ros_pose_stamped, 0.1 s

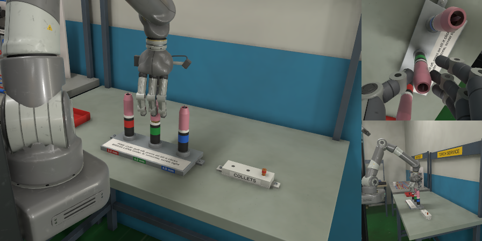R 491 112 153, -4 -3 -100, -84 -54 5, 26, tips 0 -26 175, 30 32 178, 0 23 180, -30 32 178. Camera -243 -601 570, 70 58 -41, 65 -76 3
pose: {position: {x: 0.4908, y: 0.1122, z: 0.1529}, orientation: {x: 0.877, y: -0.480, z: -0.014, w: 0.022}}
gripper: {position: 0.0263}
thumb: {thumb_x: 0.0000, thumb_y: -0.0261, thumb_z: 0.1754}
index: {index_x: 0.0303, index_y: 0.0321, index_z: 0.1781}
middle: {middle_x: 0.0000, middle_y: 0.0235, middle_z: 0.1801}
ring: {ring_x: -0.0303, ring_y: 0.0322, ring_z: 0.1780}

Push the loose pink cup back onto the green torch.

pose: {position: {x: 0.4905, y: 0.1123, z: 0.1489}, orientation: {x: 0.877, y: -0.480, z: -0.013, w: 0.021}}
gripper: {position: 0.0115}
thumb: {thumb_x: 0.0000, thumb_y: -0.0233, thumb_z: 0.1748}
index: {index_x: 0.0303, index_y: 0.0317, index_z: 0.1781}
middle: {middle_x: 0.0000, middle_y: 0.0186, middle_z: 0.1787}
ring: {ring_x: -0.0303, ring_y: 0.0318, ring_z: 0.1781}
